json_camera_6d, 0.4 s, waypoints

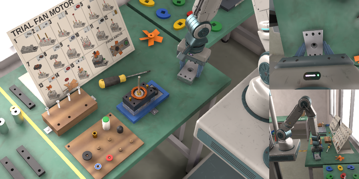R 209 -73 1451, 0 62 78, -84 -42 33, 58. Base. Camera 1117, 0 -62 -78
{"arm": {"position": [0.209, -0.073, 1.451], "rotation": [-0.536, 0.661, -0.525, -0.844, -0.422, 0.330], "gripper": 0.058}, "base": [0.000, 0.000, 0.000]}

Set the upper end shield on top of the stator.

{"arm": {"position": [0.198, -0.094, 1.412], "rotation": [-0.551, 0.654, -0.518, -0.835, -0.433, 0.341], "gripper": 0.048}, "base": [0.000, 0.000, 0.000]}
